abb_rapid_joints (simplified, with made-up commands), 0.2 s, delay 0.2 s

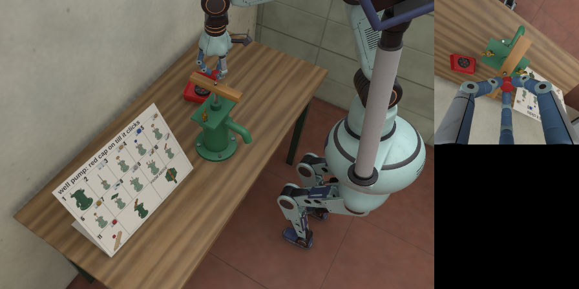R joints -34 10 85 -6 77 -55, 395 252 1101, 0 0 -100, 0 100 0, 19, tips 0 -16 146, 15 9 146, -17 9 146. Torso joints 210. Base. Camera -79 982 1897, 32 -50 -80, -84 -54 0
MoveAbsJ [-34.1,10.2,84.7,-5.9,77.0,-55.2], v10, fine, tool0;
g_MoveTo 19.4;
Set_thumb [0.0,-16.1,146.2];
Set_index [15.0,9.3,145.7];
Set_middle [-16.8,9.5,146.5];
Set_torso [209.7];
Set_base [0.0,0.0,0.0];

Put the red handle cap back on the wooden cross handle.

MoveAbsJ [-33.8,10.0,84.8,-6.0,77.2,-55.5], v10, fine, tool0;
g_MoveTo 4.6;
Set_thumb [0.0,-4.1,140.3];
Set_index [1.9,2.5,138.7];
Set_middle [-0.9,-0.5,137.5];
